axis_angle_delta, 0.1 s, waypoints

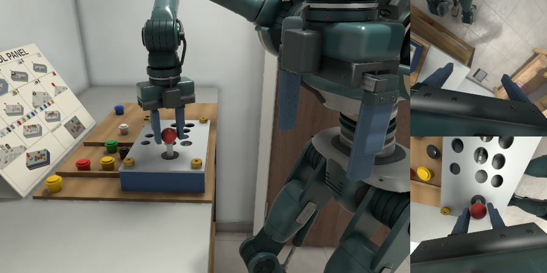R 422 -78 116, -1 0 -100, -99 -11 0, 40. L 335 290 256, 0 0 -100, 0 100 0, 110. Base. Camera 546 537 401, -29 -86 -42, -95 32 -1

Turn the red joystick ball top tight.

right position: 0.0 -0.1 0.1; rotation: 0.00 0.00 1.00 17.9
left position: 0.0 0.0 0.0
base: 0.0 0.0 0.0
